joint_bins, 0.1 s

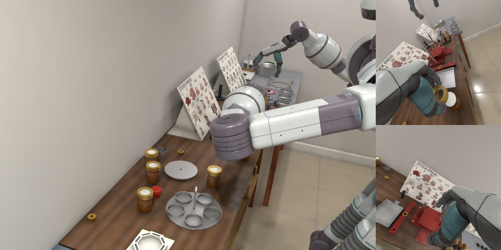R joints 1 61 40 130 64 -89 21, 481 -514 337, 0 0 -100, 100 -5 0, 80, tips 21 7 153, 34 108 154, 9 108 154. L joints 88 26 -92 119 53 -56 31, 496 -164 153, 0 0 -100, -38 93 0, 50, tips 22 -22 153, 34 -92 155, 9 -93 154. Torso joints 523. Base. Camera 307 1305 862, 27 -86 -43, -94 -33 7

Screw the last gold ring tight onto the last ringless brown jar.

128 128 128 128 128 128 128 172 128 128 128 128 128 128 128 128 128 124 128 127 126 124 130 128 74 128 128 128 128 128 128 128 128 128 128 128 128 128
